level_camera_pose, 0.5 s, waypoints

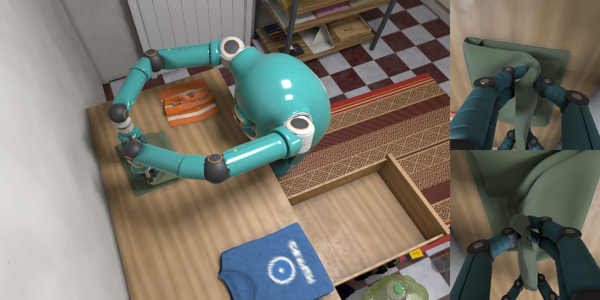R -396 1201 709, 7 100 -7, 90 -3 43, 0, tips 0 -7 143, 12 7 145, -12 7 145. L -333 1206 592, -1 100 10, -90 4 -44, 2, tips 0 16 145, 12 -3 146, -12 -4 147. Base. Camera 2103, -2 86 50, 100 2 0
R401800427507600493590497543000t500500500i500500500m500500500 L417801398499600510410504456002t500500500i500500500m500500500 B500500500

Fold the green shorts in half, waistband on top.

R394809425504600493590499543000t500519490i500484493m500484492 L410811395498600509410502456000t500474487i500519489m500521488
